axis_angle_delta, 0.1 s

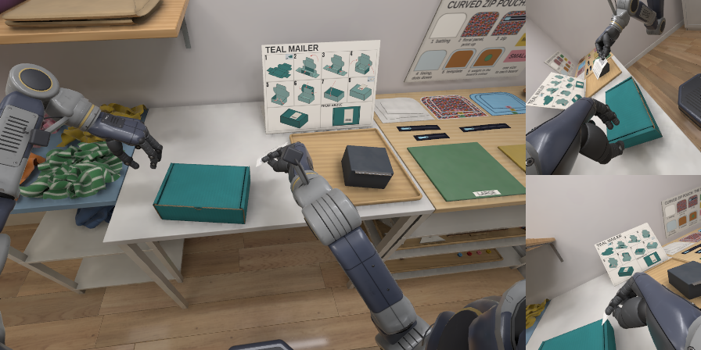R 505 -69 1015, 59 63 -51, 77 -63 12, 0, tips 7 50 119, 19 39 120, 6 45 62, -10 43 56, -22 41 51. L 556 231 984, 0 -7 -100, -2 100 -7, 28, tips 15 -25 124, 23 -68 126, 6 -68 126, -10 -40 66, -21 -39 60. Base. Head -7 49. Camera 111 -9 1411, 65 -8 -75, -12 -99 0

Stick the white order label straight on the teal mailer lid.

right position: 0.2 3.6 -0.3; rotation: 0.70 0.61 -0.37 9.5; thumb: 1.0 1.1 -0.5; index: 0.1 -0.8 -0.4; ring: 0.0 0.0 0.0; little: 0.0 0.0 0.0
left position: 2.1 -1.6 -0.4; rotation: -0.06 0.14 -0.99 0.5; gripper: 2.8; thumb: 0.0 0.0 0.0; index: 0.0 0.0 0.0; middle: 0.0 0.0 0.0; ring: 0.0 0.0 0.0; little: 0.1 0.0 0.0
base: 0.0 0.0 0.0
head: 0.1 -0.1
